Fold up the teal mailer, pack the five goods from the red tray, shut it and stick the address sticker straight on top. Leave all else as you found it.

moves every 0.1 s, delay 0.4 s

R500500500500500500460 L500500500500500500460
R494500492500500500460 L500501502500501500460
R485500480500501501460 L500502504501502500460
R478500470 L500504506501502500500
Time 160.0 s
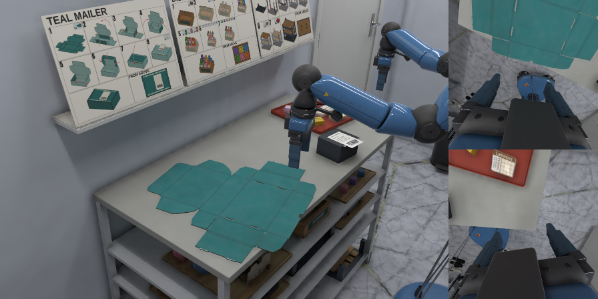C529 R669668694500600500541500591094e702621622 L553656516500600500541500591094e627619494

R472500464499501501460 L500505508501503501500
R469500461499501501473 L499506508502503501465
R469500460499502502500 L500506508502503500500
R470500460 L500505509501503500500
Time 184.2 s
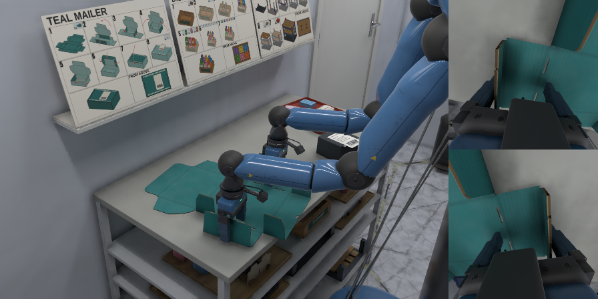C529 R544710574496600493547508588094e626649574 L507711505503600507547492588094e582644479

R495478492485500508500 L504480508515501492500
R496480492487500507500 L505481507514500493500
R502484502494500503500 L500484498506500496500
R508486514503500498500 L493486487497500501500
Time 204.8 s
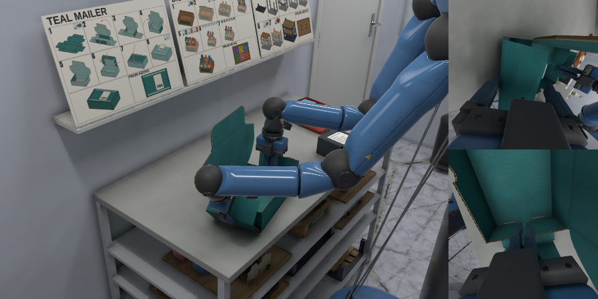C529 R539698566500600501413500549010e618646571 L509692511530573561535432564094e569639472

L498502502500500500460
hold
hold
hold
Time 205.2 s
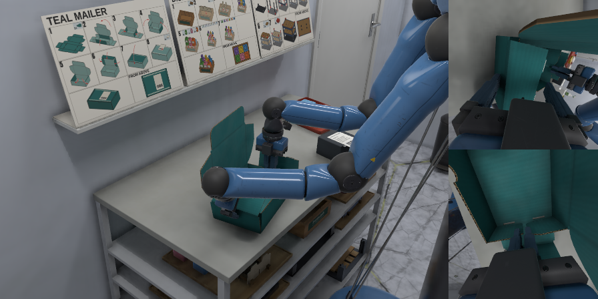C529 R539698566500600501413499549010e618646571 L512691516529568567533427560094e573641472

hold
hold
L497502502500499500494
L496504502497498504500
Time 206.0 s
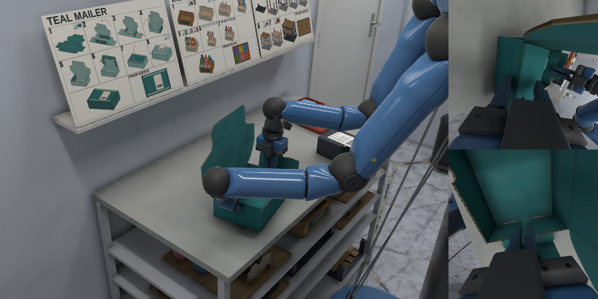C529 R539698566500600501413499549010e618646571 L512692516527570567533428561049e574641472

L497507504490495514494
L497509503490495515500
L497510504490496515492
L497512504490497514500
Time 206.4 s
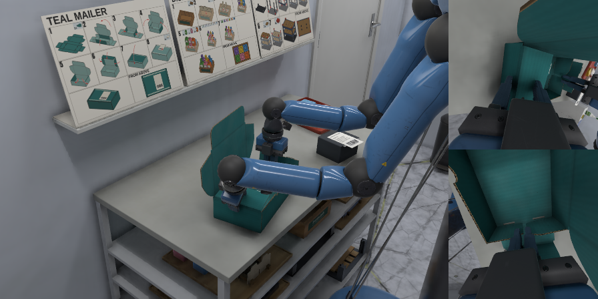C529 R539698565500600501413499549010e618646571 L511694517507582556540446574046e584645473

L498515505491498514490
L497517504491499515500
L498520503491499514490
R500510503 L496520502492499513492
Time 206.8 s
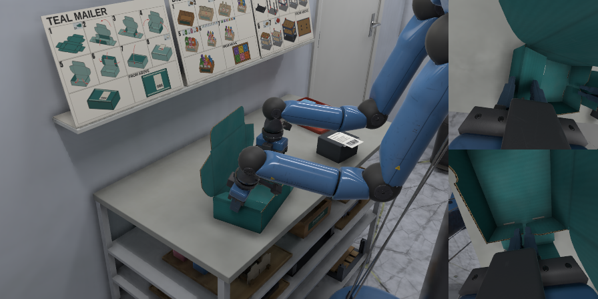C529 R539698565499600501413499549010e618646571 L510696516483589542545469584034e595649474

R500506503499499499500 L496522502495500511500
R500503503 L494523499497500510500
R497503501500500500500 L498498502501500496500
hold
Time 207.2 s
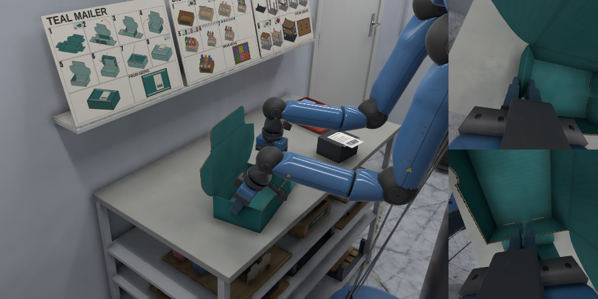C529 R539698565499600501413499549010e618646571 L509700516461588528547493588020e605651473

hold
R499503500500500500497
hold
hold
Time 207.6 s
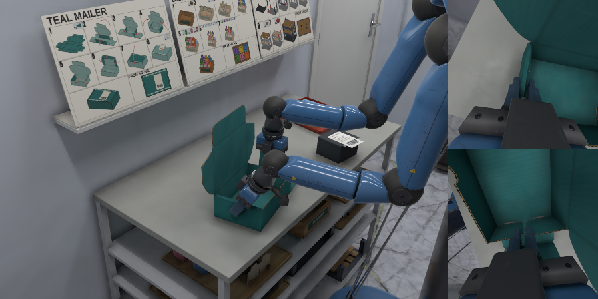C529 R539698566499600501413499549013e618646571 L508701516457586527548496588019e608651473

R500503502 L499504501499500502500
R500503503499500499504 L497509502498501504500
R500502503 L497510502498501505500
R500501503 L497508500498500505500
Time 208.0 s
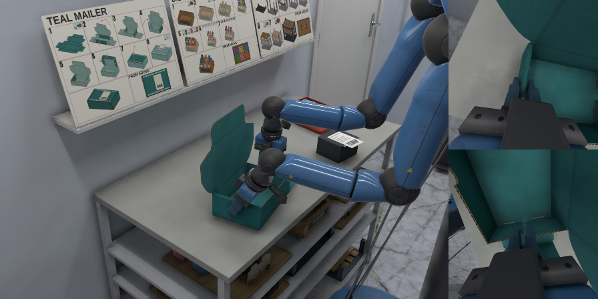C529 R538698566499600501413499549013e618646571 L508701516458587527548496588019e607651473

L497509498498500506500
L497511498498500506500
L497510498498499503490
L498508498498499501490
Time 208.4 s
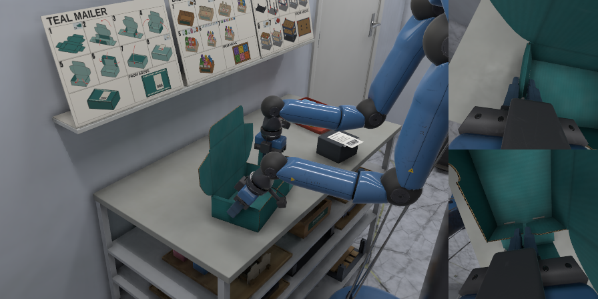C529 R538698567500600500413500549010e618646571 L507704517453585526549501587020e608651473

L499507499499500500490
L499506499499500500500
L499505499498499500491
L499504499497499501492
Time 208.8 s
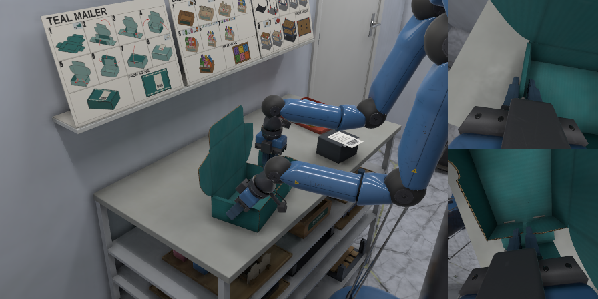C529 R539698567500600500413500549014e618646571 L506705516448582525549505587020e610651472

L500504499498499501493
L500504499498499501493
hold
hold
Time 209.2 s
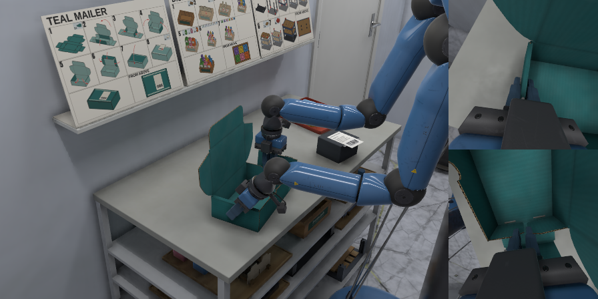C529 R539698567500600500413500549014e618646571 L506706516448582526549504587015e610651472

hold
L500504500
hold
hold
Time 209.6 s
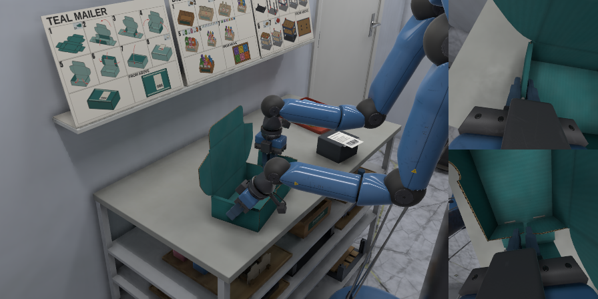C529 R539698567500600500413500549014e618646571 L506706516448582525549504587014e610651472

hold
L500505500498500500508
L500509500
L499515499497499501500
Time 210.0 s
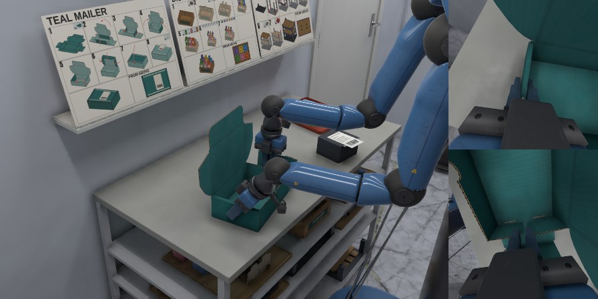C529 R538698567500600500413500549014e618646571 L506706516448582525549504587014e610651472

L499521499496499501500
L499524499496499501500
L499521499496500500508
L498521499497500501500
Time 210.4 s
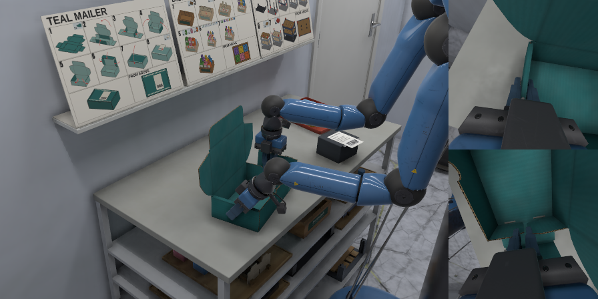C529 R539698567500600500413500549013e618646571 L506706516448581525549504587013e610651472

L498520500499500501508
L498520500
hold
hold
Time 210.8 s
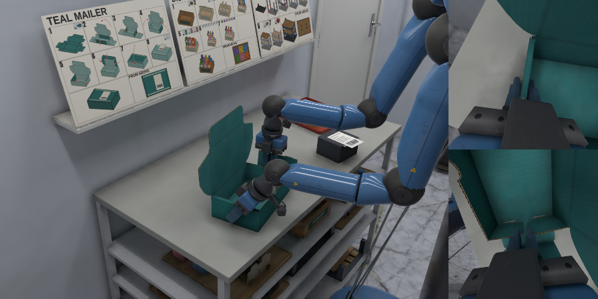C529 R539697567499600500413499549013e618646571 L506709516447582521548509587017e609651473

L497520500500500503500
hold
hold
L497519501500500503509
hold
